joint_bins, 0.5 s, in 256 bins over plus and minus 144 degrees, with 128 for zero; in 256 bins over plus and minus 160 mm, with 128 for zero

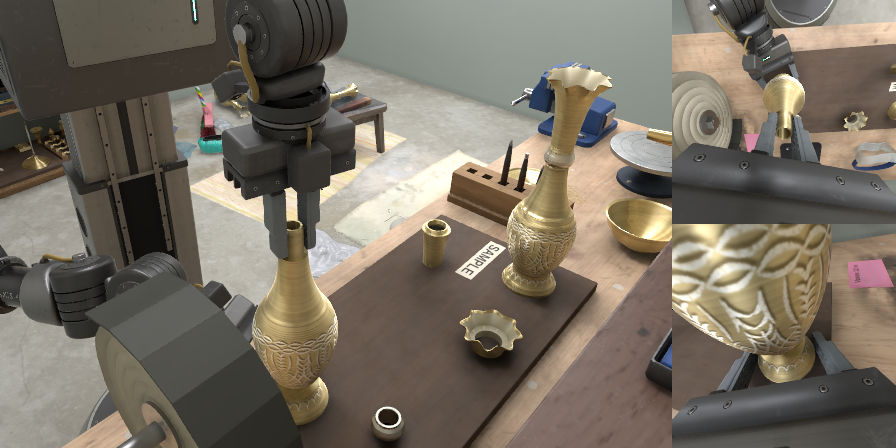R joints 11 10 -33 105 -14 -43 -159, 561 -19 34, 73 51 -45, 58 -82 0, 76. L joints 114 -8 -114 70 -72 32 165, 563 -16 251, 0 0 -100, 4 100 0, 20. Torso joints 823. Camera 984 -256 596, -68 47 -56, 56 83 2

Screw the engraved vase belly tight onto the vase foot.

128 128 128 128 128 128 128 154 127 128 128 128 128 127 128 0 128
